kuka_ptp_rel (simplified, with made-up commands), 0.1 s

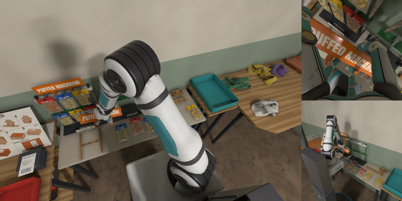R joints -32 33 119 4 -2 134, 551 309 256, 43 27 -86, -19 -91 -38, 158, tips 0 -117 128, 34 -11 146, 68 94 130, -26 35 148, -41 -13 148. Torso joints 788. Base. Camera 13 164 1007, 57 -20 -79, -33 -94 0

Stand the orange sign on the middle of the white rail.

PTP_REL {A1 0.79, A2 -1.96, A3 2.40, A4 -2.68, A5 -2.77, A6 1.69}
